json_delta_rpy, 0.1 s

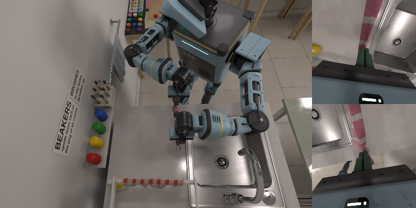R 377 79 1086, 20 3 -98, 65 -75 11, 3. L 540 225 1079, 16 2 -99, -66 74 -9, 2. Base. Camera 726 361 1975, -27 -37 -89, -66 75 -11

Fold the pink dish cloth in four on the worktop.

{"right": {"position": {"x": 3.0, "y": -3.6, "z": -5.4}}, "left": {"position": {"x": 3.9, "y": -4.2, "z": -5.0}, "grip": 0.03}}
